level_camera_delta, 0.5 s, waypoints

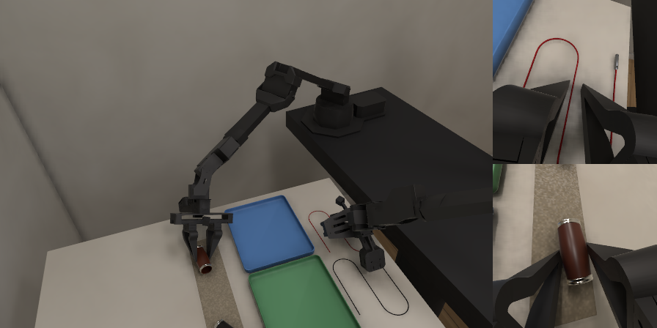R -156 702 553, -7 73 -68, -83 -42 -36, 30. L 185 711 642, -21 77 60, 95 2 30, 15. Camera 722, -4 61 79, 100 7 0

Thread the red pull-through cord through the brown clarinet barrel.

R500500500500500500496 L500500502500501501485
